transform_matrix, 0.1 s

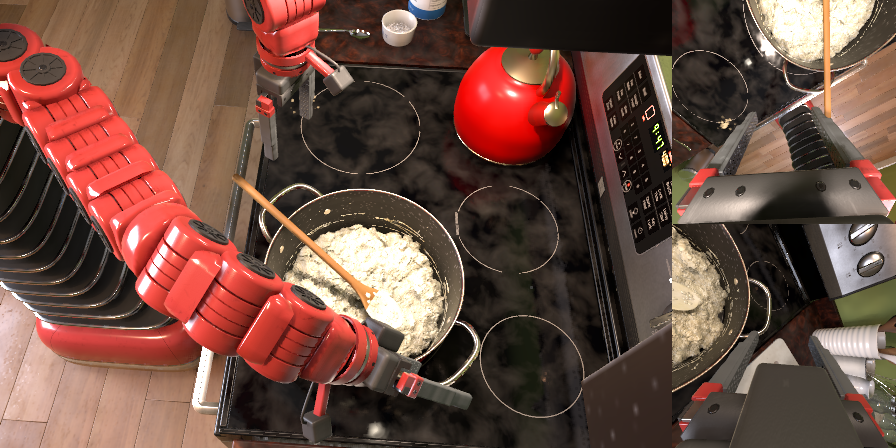R 786 -483 1109, 71 2 -71, 59 -56 58, 75. L 576 -143 1144, -4 -1 -100, -46 -89 3, 80. Camera 678 -659 1784, -3 49 -87, 100 7 0
right matrix: 0.384 0.594 0.707 0.786 0.827 -0.561 0.022 -0.483 0.410 0.577 -0.706 1.109; gripper: 0.075
left matrix: 0.888 -0.457 -0.043 0.576 -0.458 -0.889 -0.009 -0.143 -0.034 0.027 -0.999 1.144; gripper: 0.080

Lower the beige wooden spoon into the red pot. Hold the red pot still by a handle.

right matrix: 0.384 0.596 0.705 0.786 0.826 -0.563 0.025 -0.515 0.412 0.573 -0.709 1.133; gripper: 0.080
left matrix: 0.889 -0.456 -0.043 0.577 -0.457 -0.889 -0.009 -0.143 -0.034 0.027 -0.999 1.144
